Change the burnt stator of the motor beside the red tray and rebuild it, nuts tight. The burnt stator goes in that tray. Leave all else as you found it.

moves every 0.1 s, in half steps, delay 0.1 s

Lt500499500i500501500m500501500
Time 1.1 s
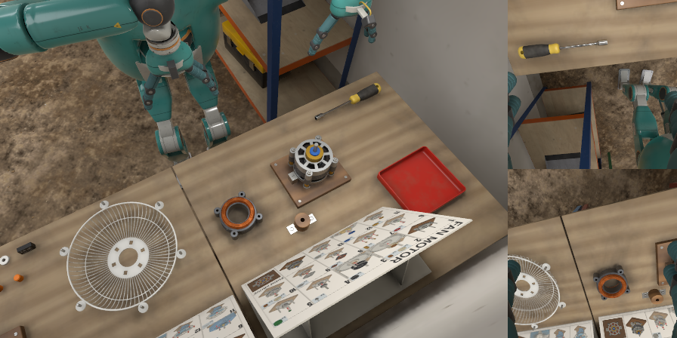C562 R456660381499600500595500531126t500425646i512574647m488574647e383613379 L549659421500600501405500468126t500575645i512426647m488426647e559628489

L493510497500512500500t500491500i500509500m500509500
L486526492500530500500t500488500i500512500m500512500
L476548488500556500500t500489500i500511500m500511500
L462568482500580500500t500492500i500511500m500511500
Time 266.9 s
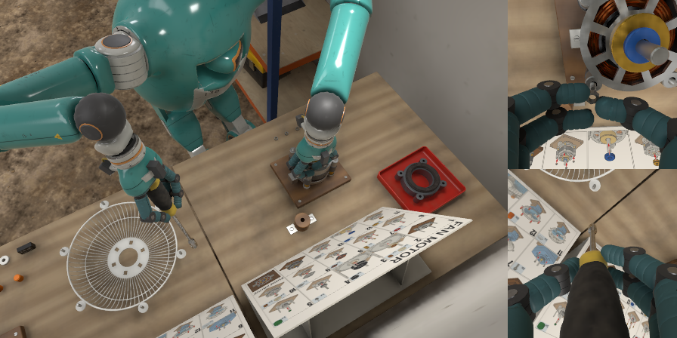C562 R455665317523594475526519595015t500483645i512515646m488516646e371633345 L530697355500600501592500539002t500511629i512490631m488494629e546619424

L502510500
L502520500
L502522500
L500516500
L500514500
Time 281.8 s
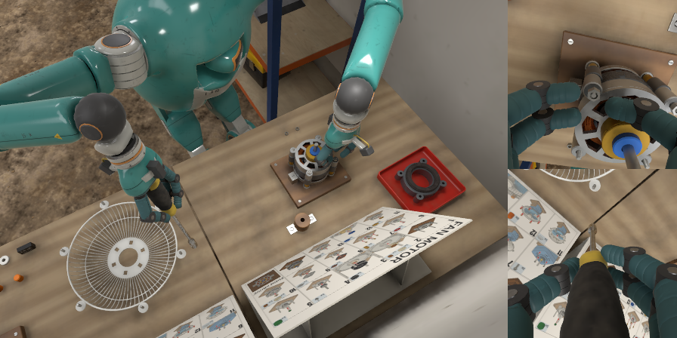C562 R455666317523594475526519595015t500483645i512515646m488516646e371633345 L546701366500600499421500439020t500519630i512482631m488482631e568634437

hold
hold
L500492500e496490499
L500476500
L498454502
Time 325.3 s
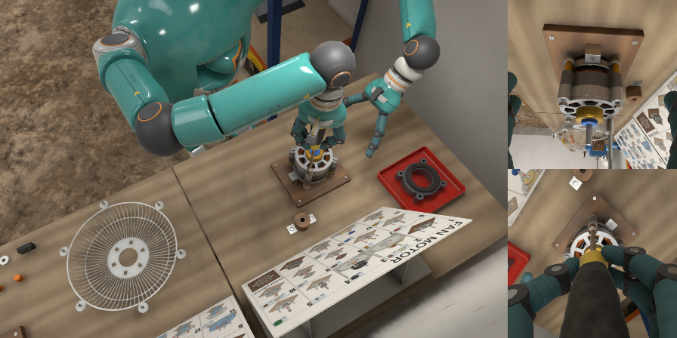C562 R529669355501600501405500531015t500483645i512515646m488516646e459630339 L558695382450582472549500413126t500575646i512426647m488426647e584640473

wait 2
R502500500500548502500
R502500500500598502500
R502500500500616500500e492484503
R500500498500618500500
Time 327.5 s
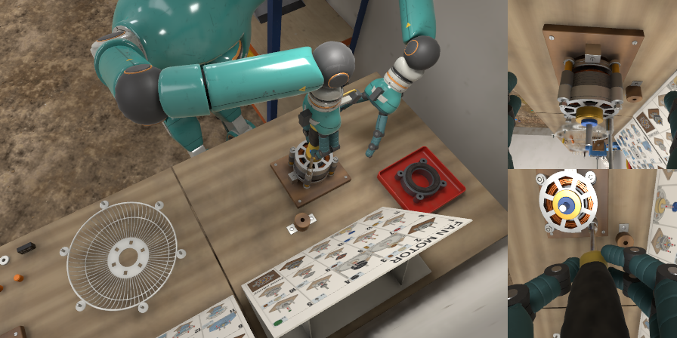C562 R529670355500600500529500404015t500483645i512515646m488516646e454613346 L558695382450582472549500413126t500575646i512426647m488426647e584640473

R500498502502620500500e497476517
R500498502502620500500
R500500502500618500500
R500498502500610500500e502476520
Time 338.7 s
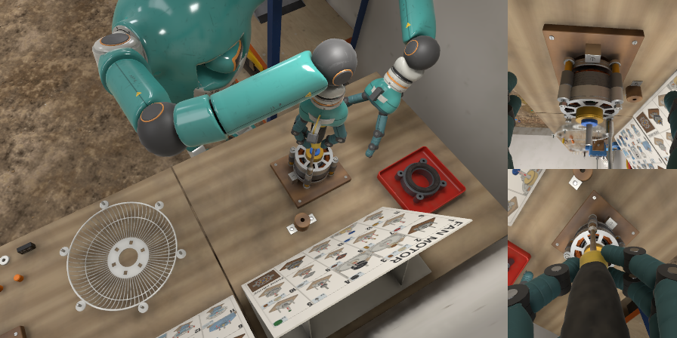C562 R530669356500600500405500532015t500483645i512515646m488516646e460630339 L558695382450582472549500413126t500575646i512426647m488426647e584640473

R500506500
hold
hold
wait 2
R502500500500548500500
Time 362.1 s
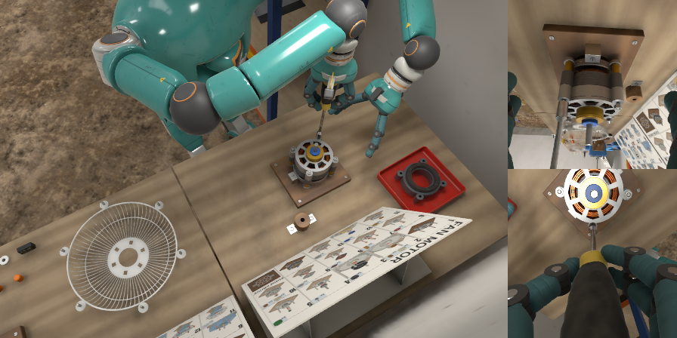C562 R537669382500600500402500520015t500483645i512515646m488516646e472629349 L558695382450582472549500413126t500575646i512426647m488426647e584639473

R502500500500550500500e496488503
R502500498500598500500
R502498498500616500500e495480505
R502500498500618500500
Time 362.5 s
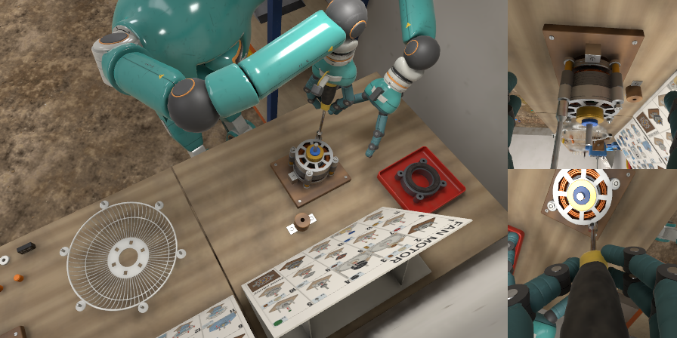C562 R538669381500600500421500561015t500483645i512515646m488516646e472627349 L558695383450582472549500413126t500575646i512426647m488426647e584639473

R501498496500620500500e491480504
R499498496502620500500
R499500496502618500500e492480503
R500500498500618500500
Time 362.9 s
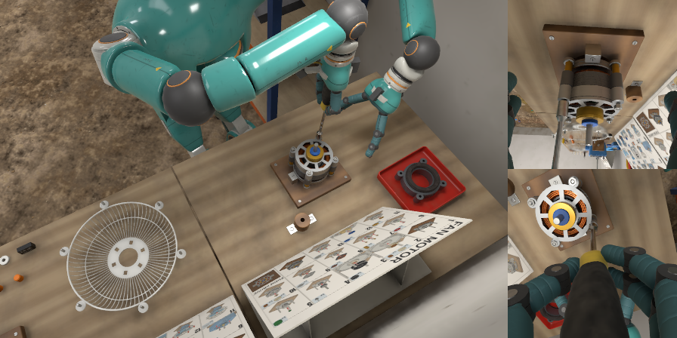C562 R538669381500600500498500600015t500483645i512515646m488516646e470624350 L558695383450582472549500413126t500575646i512426647m488426647e584640473

R498498498500618500500
R498498498500618500500e489478506
R498500498500618500500
R496498499502618500500e489474508
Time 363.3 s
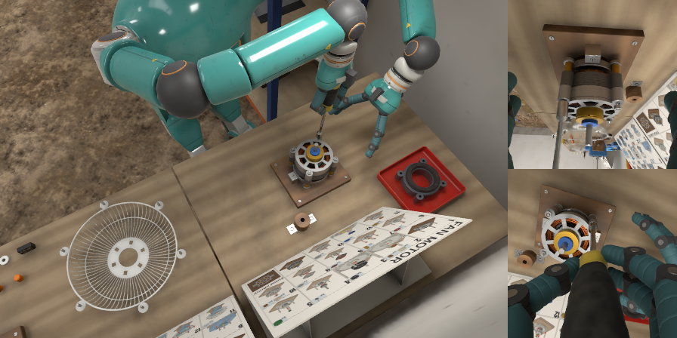C562 R537669380500600500576500565015t500483645i512515646m488516646e469619351 L558695382450582472549500413126t500575646i512426647m488426647e584639473

R496498499502618500500
R496500501500618500500e492474512
R496500503500618500500
R498500502500618500500e493474516
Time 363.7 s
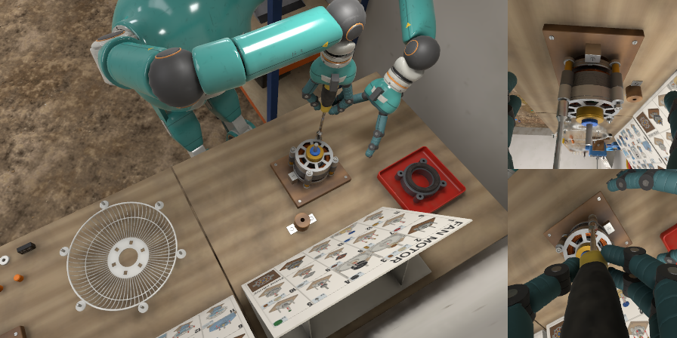C562 R536669380500600500599500483015t500483645i512515646m488516646e467614353 L558695382450582472549500413126t500575646i512426647m488426647e584639473

R498500502502618500500
R498500502502620500500e493474518
R498500502500620500500
R499500504500618500500e496472523
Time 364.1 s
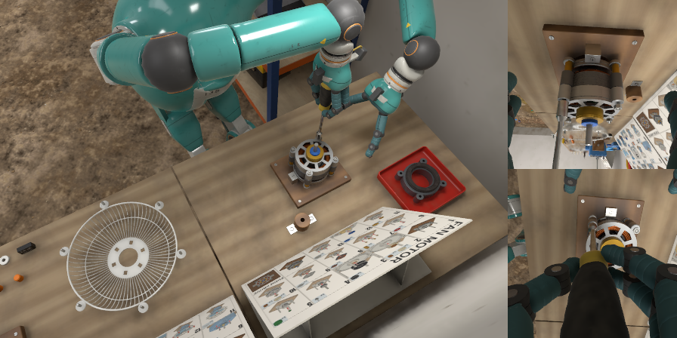C562 R536669380500600500549500413015t500483645i512515646m488516646e465609356 L558695382450582472549500413126t500575646i512426647m488426647e584640473

R501500504500618500500
R501498504502618500500e497472527
R501498504502620500500
R501498504500612500500
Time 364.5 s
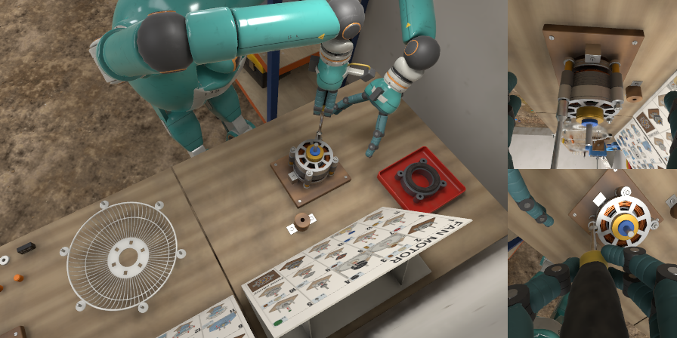C562 R536669381500600500464500407015t500483645i512515646m488516646e464603362 L558695382450582472549500413126t500575646i512426647m488426647e584640473

R500490502500570500500
R500484500500516500500e500500498
R500488498500454500500e504530467
R497496496500406500500
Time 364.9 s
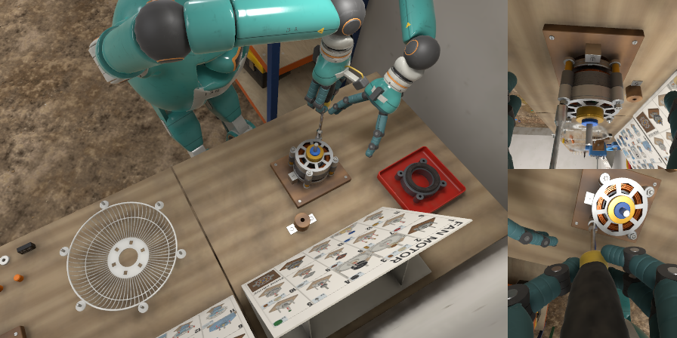C562 R536667382500600500434500425015t500483645i512515646m488516646e464600364 L558695383450582472549500413126t500575646i512426647m488426647e584639473

R499500494500384500500
R499498496498380500500
R500500498498380500500e507526482
R500500498500380500500
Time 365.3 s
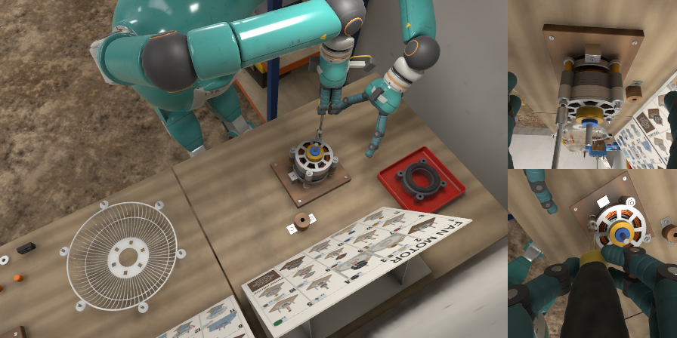C562 R536667381500600500524500403015t500483645i512515646m488516646e465610356 L558695382450582472549500413126t500575646i512426647m488426647e584640473

R501500496500380500500e507524484
R501500496500380500500
R502500500500382500500
R502502500498384500500e505514495
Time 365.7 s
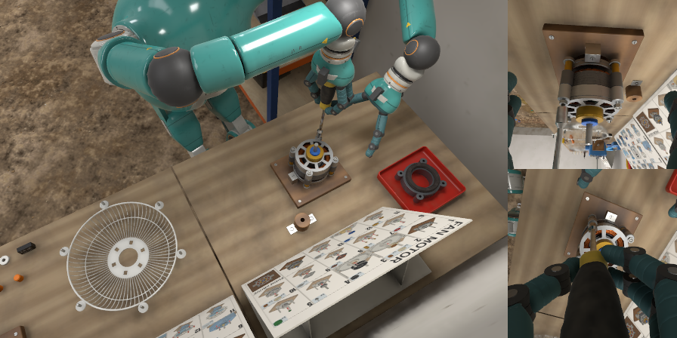C562 R536667380500600500590500457015t500483645i512515646m488516646e467616352 L558695382450582472549500413126t500575646i512426647m488426647e584639473

R504500497498384500500
R504498499500382500500e508514497
R504500499500378500500
R504498501498380500500
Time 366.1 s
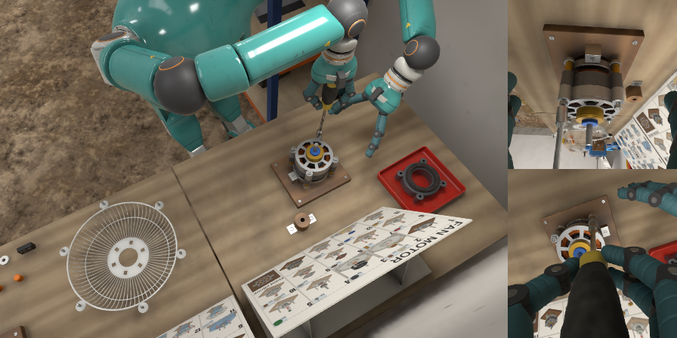C562 R537667380500600500590500543015t500483645i512515646m488516646e469619351 L558695382450582472549500413126t500575646i512426647m488426647e584639473

R502500502498380500500e509520496
R502500502500380500500
R500500502500378500500e509518496
R501500504500380500500
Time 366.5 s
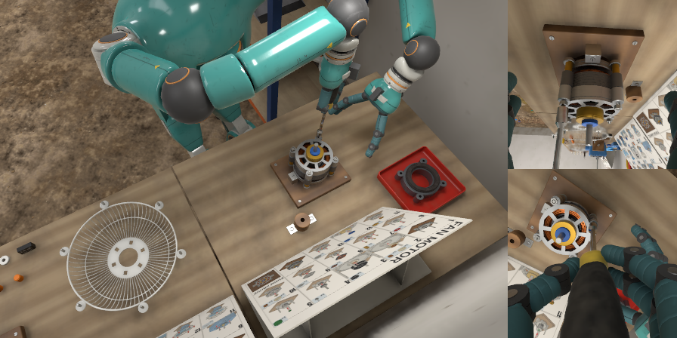C562 R538667380500600500534500594015t500483645i512515646m488516646e470622351 L558695383450582472549500413126t500575646i512426647m488426647e584640473

R501500504500380500500e508514499
R500500502498380500500
R501498504498378498500
R499500504500382500500e504514497
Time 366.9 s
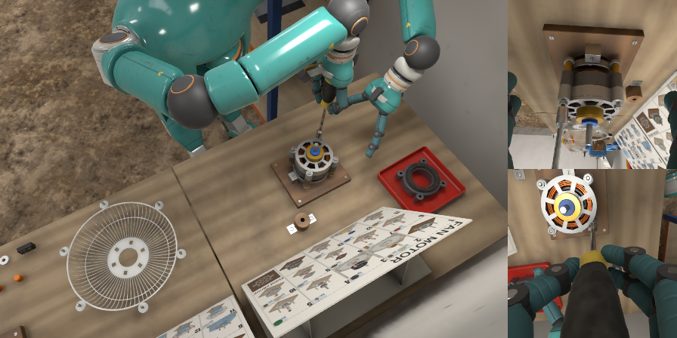C562 R538667381500600500448500585015t500483645i512515646m488516646e472626350 L558695382450582472549500413126t500575646i512426647m488426647e584639473

R498500502500398500500e496492501
R498498500500418500500
R498498502500444500500e498496500
R500500502500464500500
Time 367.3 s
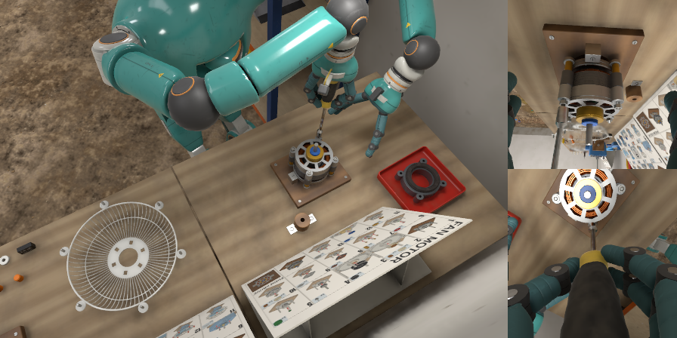C562 R537667381500600500405500532015t500483645i512515646m488516646e472627350 L558695383450582472549500413126t500575646i512426647m488426647e584639473

R500500500500482500500
hold
R500500500500498500500
hold
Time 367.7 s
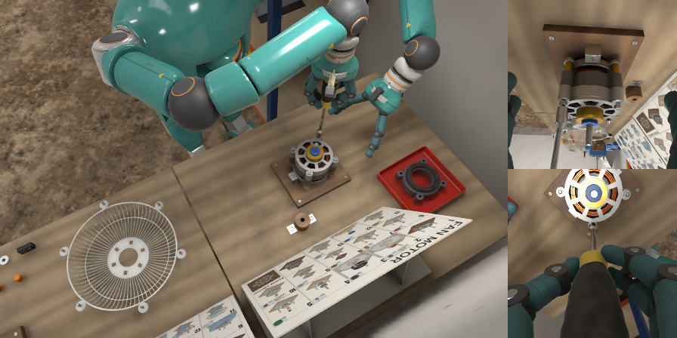C562 R537667382500600501402500520015t500483645i512515646m488516646e472627350 L558695382450582472549500413126t500575646i512426647m488426647e584639473

hold
R500504500
R500508500
R498508500
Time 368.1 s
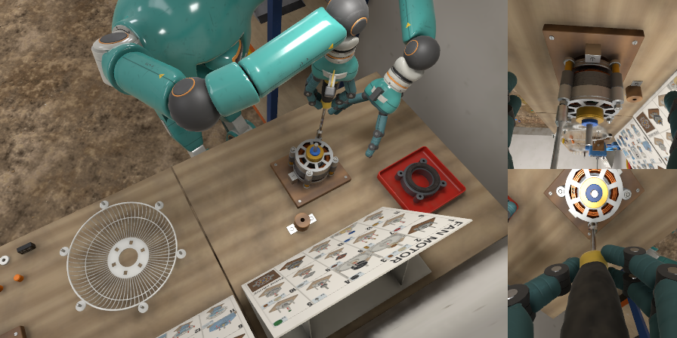C562 R537668382500600500402500520015t500483645i512515646m488516646e472627350 L558695382450582472549500413126t500575646i512426647m488426647e584639473

R498506500
R500504500
hold
R500502500
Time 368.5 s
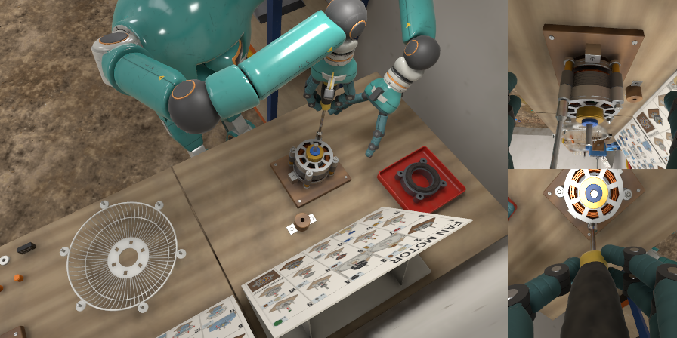C562 R537669382500600501402500520015t500483645i512515646m488516646e472628349 L558695382450582472549500413126t500575646i512426647m488426647e584639473

hold
hold
R500498500
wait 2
R502498500500550500500
R502500500500598500500e497484505
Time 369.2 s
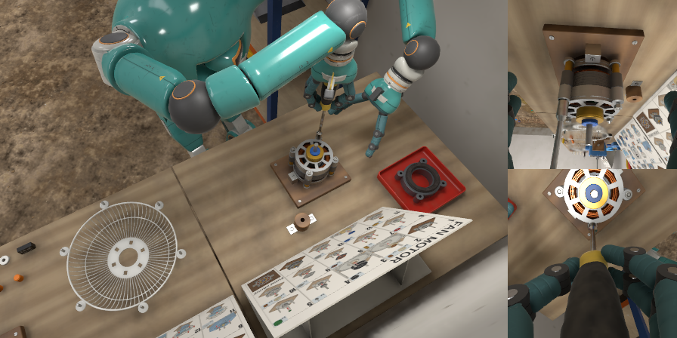C562 R537670382500600501402500520015t500483645i512515646m488516646e472628349 L558695382450582472549500413126t500575646i512426647m488426647e584639473

R502500498500616500500
R501500496500618500500e492482503
R501498496500618500500
R501498496500618500500e493480505
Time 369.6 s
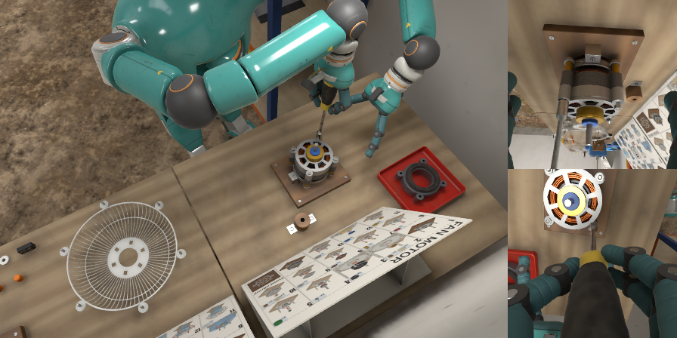C562 R538670381500600500455500589015t500483645i512515646m488516646e471624350 L558695382450582472549500413126t500575646i512426647m488426647e584640473

R499498496502618500500
R499500496502618500500e491480504
R497500496500620500500
R498498498500620500500e492474510
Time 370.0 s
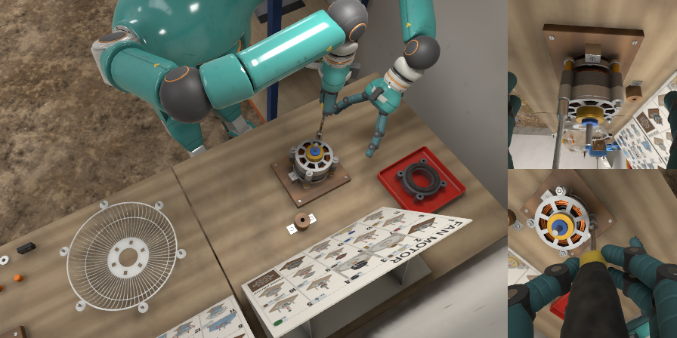C562 R538670380500600500530500595015t500483645i512515646m488516646e469621351 L558695382450582472549500413126t500575646i512426647m488426647e584639473

R498498498500618500500
R496500499500618500500e489476508
R496500501500618500500
R496498501502618500500e492474512
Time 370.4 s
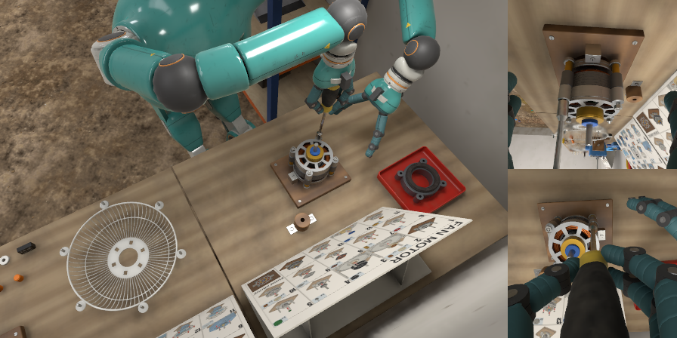C562 R537670380500600500596500527015t500483645i512515646m488516646e467615353 L558695382450582472549500413126t500575646i512426647m488426647e584639473

R496500501502618500500
R496500503500618500500e491472516
R496500503500618500500
R499498504500620500500e493472519
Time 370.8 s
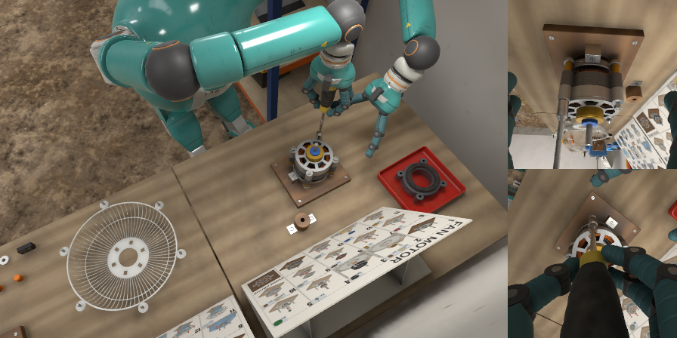C562 R536670380500600500588500452015t500483645i512515646m488516646e466611355 L558695382450582472549500413126t500575646i512426647m488426647e584640473

R498498502500620500500
R499500504500618500500e494472523
R499500504502618500500m500486495
R501500504502618500500e497472529
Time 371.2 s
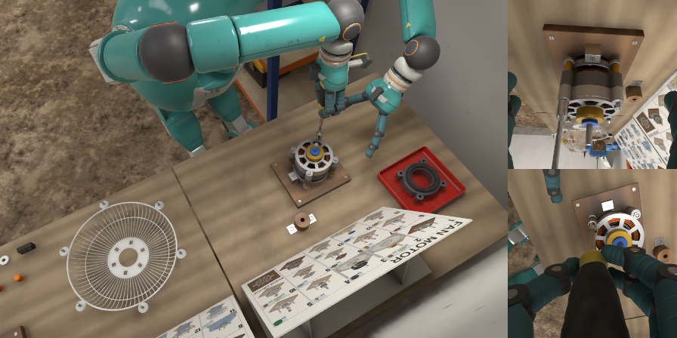C562 R536670381500600500518500402015t500483645i512515646m488516646e464605360 L558695382450582472549500413126t500575646i512426647m488426647e584639473

R503500504500616500500
R503498504500610500500
R500490502500570500500
R500484500500516500500e500500498
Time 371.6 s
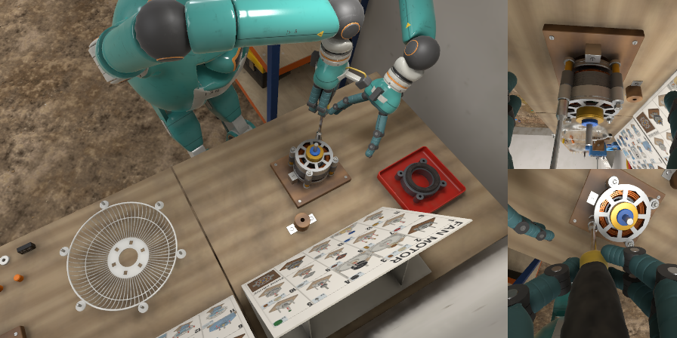C562 R536670382500600500432500427015t500483645i512515646m488516646e464599366 L558695383450582472549500413126t500575646i512426647m488426647e584639473

R498488500500452500500e505538459
R497496496500406500500e510558441
R499500492500386500500
R499498496500380500500
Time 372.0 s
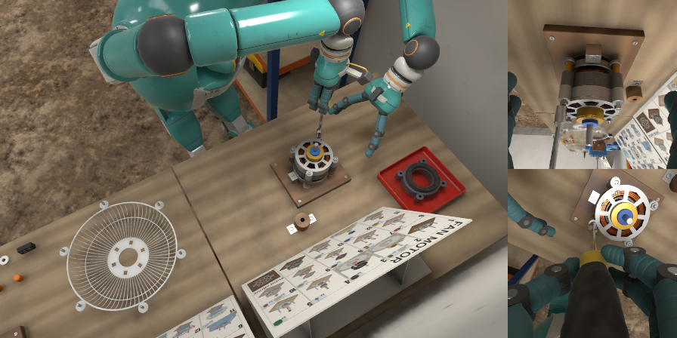C562 R536668382500600500458500409015t500483645i512515646m488516646e465606359 L558695383450582472549500413126t500575646i512426647m488426647e584640473

R500500498498380500500e507526482
R499500496498380500500
R501500496500380500500e508524486
R501500496500380500500
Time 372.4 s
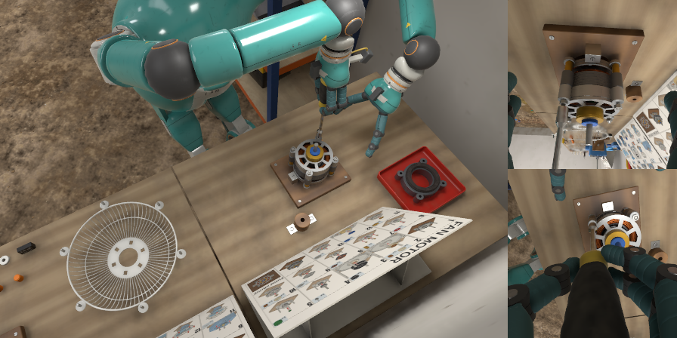C562 R536667381500600500545500411015t500483645i512515646m488516646e466612354 L558695383450582472549500413126t500575646i512426647m488426647e584639473

R504500497500382500500e507518493
R504500499498386500500e506512497
R504500499498384500500
R502500500500382500500e511520494
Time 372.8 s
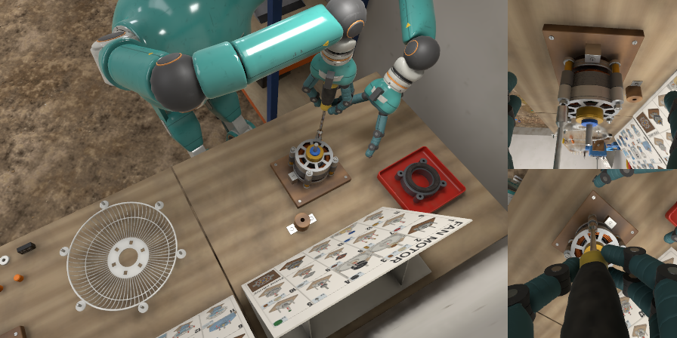C562 R537667380500600499599500488015t500483645i512515646m488516646e468618352 L558695382450582472549500413126t500575646i512426647m488426647e584640473

R504500499500380500500
R504498501500378500500e512518498
R502500502498380500500
R502500502498380500500e508518497
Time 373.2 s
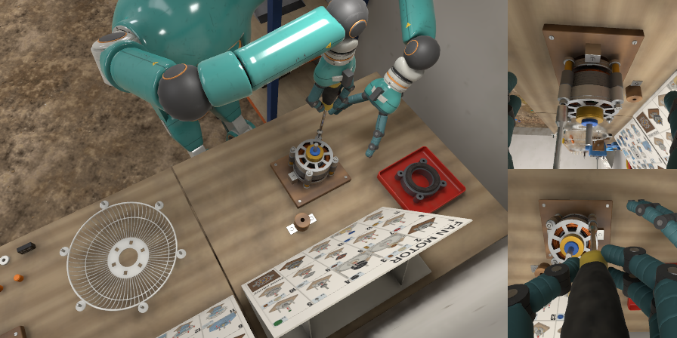C562 R537667380500600500578500562015t500483645i512515646m488516646e469621351 L558695382450582472549500413126t500575646i512426647m488426647e584639473

R503500504500380500500
R503500504500380500500e508516499
R501500504500380500500
R499500504500380500500
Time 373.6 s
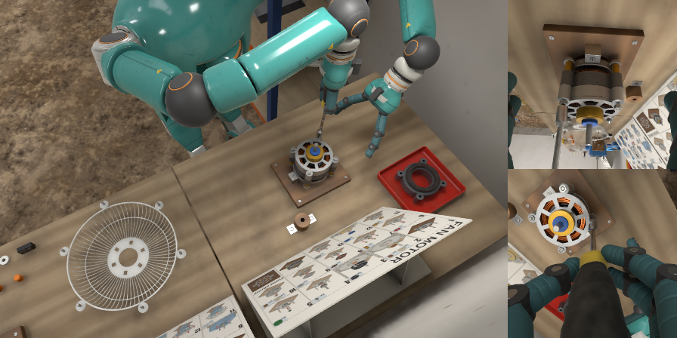C562 R538668381500600500501500600015t500483645i512515646m488516646e471625350 L558695382450582472549500413126t500575646i512426647m488426647e584640473

R499500504500380500500e506512499
R499500504498382498500e496492501
R498498502498398498500
R496498501500420500500e502502500
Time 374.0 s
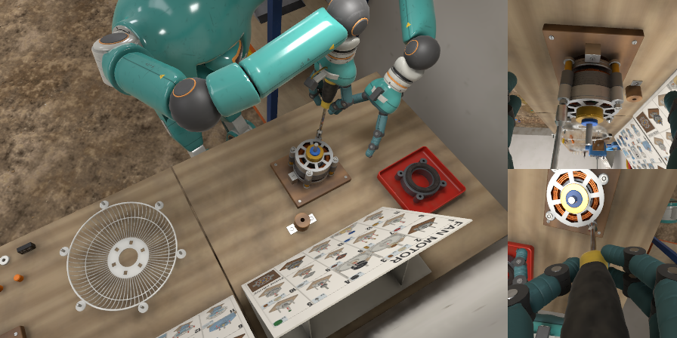C562 R538668381500600500423500564015t500483645i512515646m488516646e472627350 L558695382450582472549500413126t500575646i512426647m488426647e584639473

R498500500500442500500
R500500500500464500500
R500500502500482500500
R500500502500494500500
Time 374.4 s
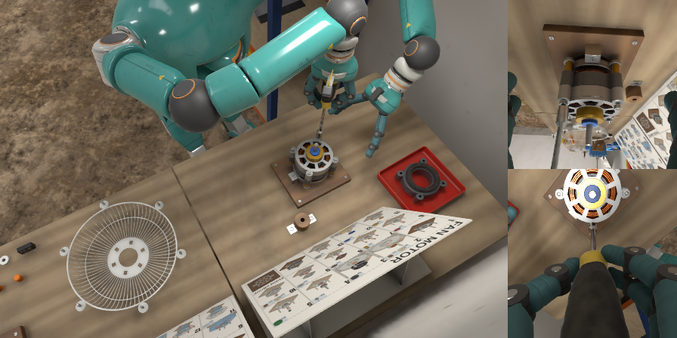C562 R537668382500600500402500521015t500483645i512515646m488516646e472628350 L558695382450582472549500413126t500575646i512426647m488426647e584640473

hold
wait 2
R500502500
R500506500
R500508500
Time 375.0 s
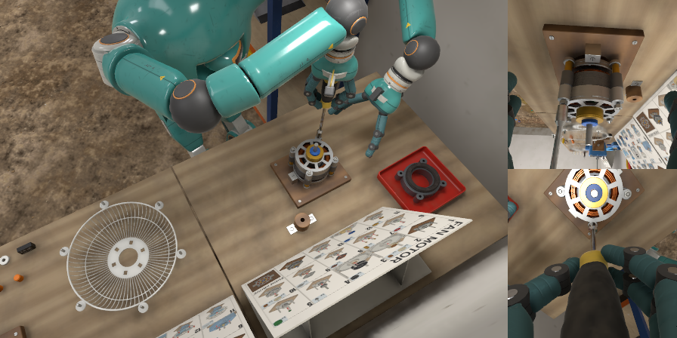C562 R537668382500600500402500520015t500483645i512515646m488516646e473629349 L558695382450582472549500413126t500575646i512426647m488426647e584640473

R500506498
R500504500
R500502500
hold
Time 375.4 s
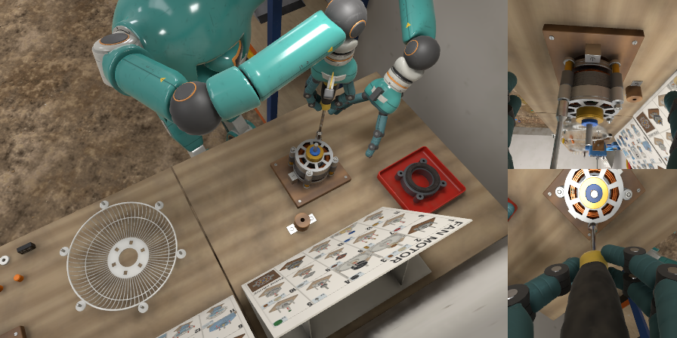C562 R537669382500600500402500520015t500483645i512515646m488516646e472629349 L558695382450582472549500413126t500575646i512426647m488426647e584640473

hold
hold
R500500500500548500500e496486503
R502500498500596500500
R502498498500614500500
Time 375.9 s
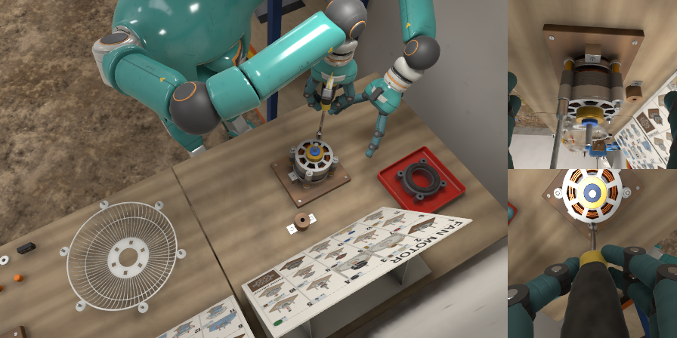C562 R537670382500600500406500533015t500483645i512515646m488516646e472628349 L558695382450582472549500413126t500575646i512426647m488426647e584639473

R502500498502618500500e495480505
R501500496500618500500
R501498496500618500500
R499498496502618500500e495480505
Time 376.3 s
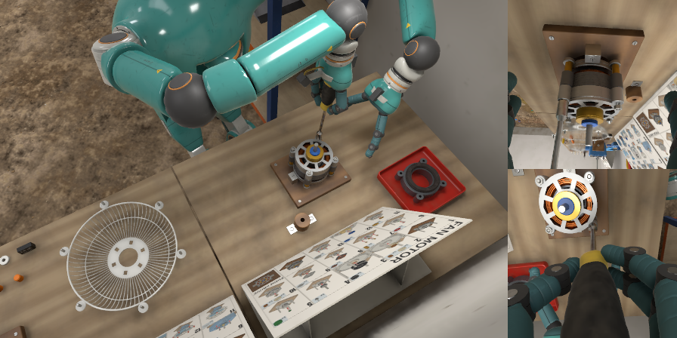C562 R538670381500600500464500593015t500483645i512515646m488516646e471624350 L558695382450582472549500413126t500575646i512426647m488426647e584640473

R499498496502618500500
R497498496500618500500e491478506
R498498498500618500500
R498500498500618500500e492474510
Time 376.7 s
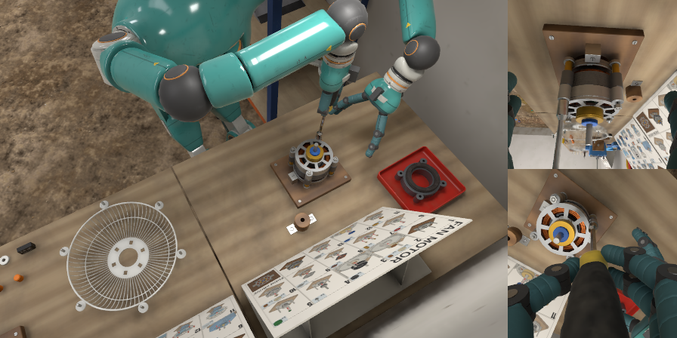C562 R538670380500600500549500587015t500483645i512515646m488516646e469620351 L558695382450582472549500413126t500575646i512426647m488426647e584640473

R496498499502618500500
R496498499502616500500
R496500501500616500500e490476510
R496498503500618500500
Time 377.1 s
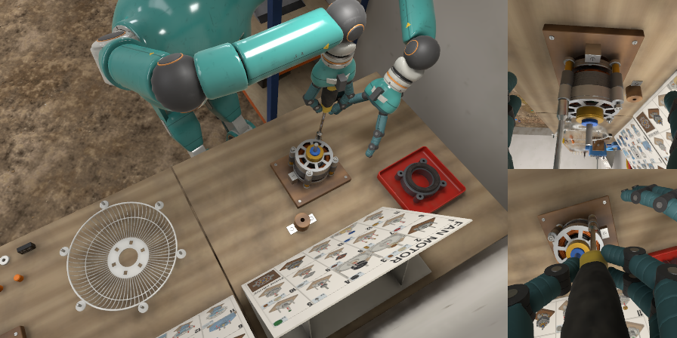C562 R537670380500600500600500507015t500483645i512515646m488516646e467614353 L558695382450582472549500413126t500575646i512426647m488426647e584640473

R496498503500618500500e490474514
R496498503502618500500
R496498503502618500500e493472518
R498498502500618500500
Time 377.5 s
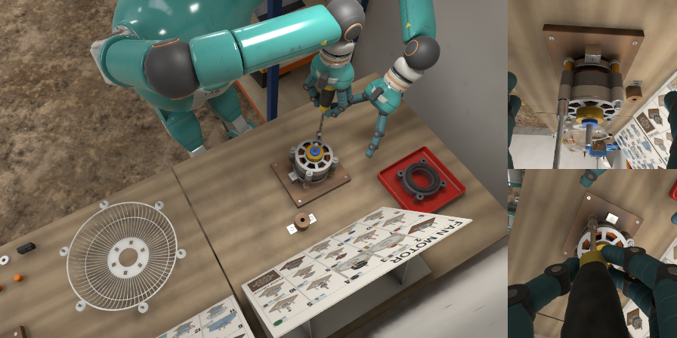C562 R536670380500600500576500435015t500483645i512515646m488516646e466611355 L558695382450582472549500413126t500575646i512426647m488426647e584640473

R499498504500610500500
R499490504500570500500
R500484500500518500500
R500484498500460500500e504516487
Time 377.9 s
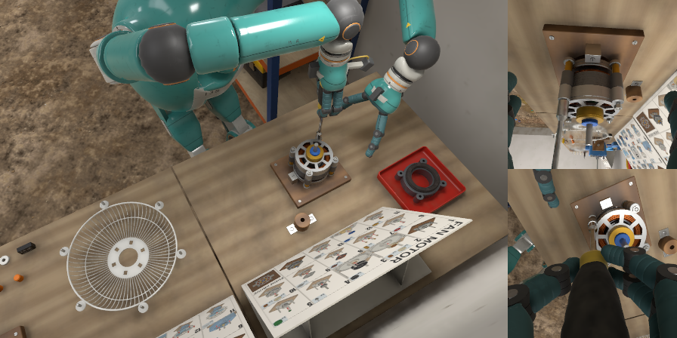C562 R536669381500600500513500401015t500484645i512515646m488516646e465606359 L558695383450582472549500413126t500575646i512426647m488426647e584640473

R499494496500416500500e506528479
R501502496500398500500
R504500497500396500500
R502500498498412500500e508518490
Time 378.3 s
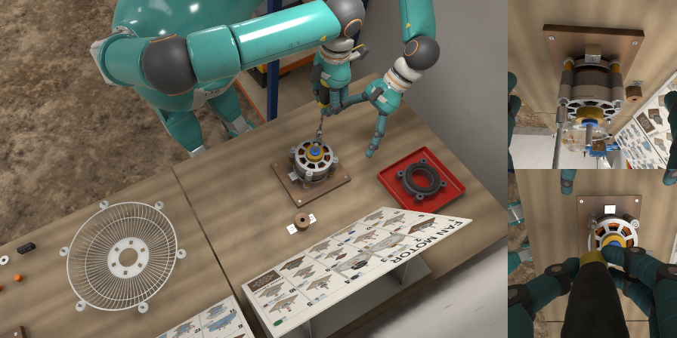C562 R536667380500600500559500419015t500483645i512515646m488516646e465610355 L558695382450582472549500413126t500575646i512426647m488426647e584640473

R500500498498432500500
R500500500500452500500
R502502500500470500500
R502498500500484500500
